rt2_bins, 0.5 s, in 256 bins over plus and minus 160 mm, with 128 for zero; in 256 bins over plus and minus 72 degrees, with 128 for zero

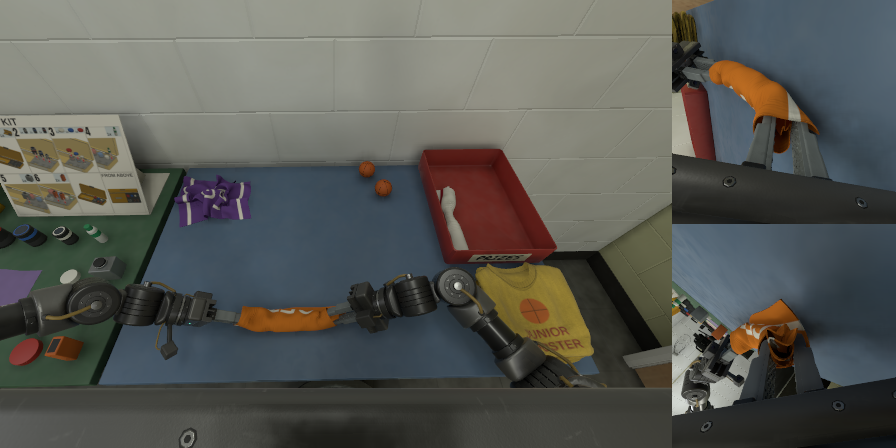R 331 3 832, -2 82 -57, -49 -51 -71, 18. L 324 234 832, 3 -82 -57, 12 57 -81, 17. Base. Head 0 54. Camera 123 0 1509, 58 0 -81, 0 -100 0

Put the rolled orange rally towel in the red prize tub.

0 129 110 142 123 118 136 214 128 148 139 131 119 120 216 128 128 128 128 128
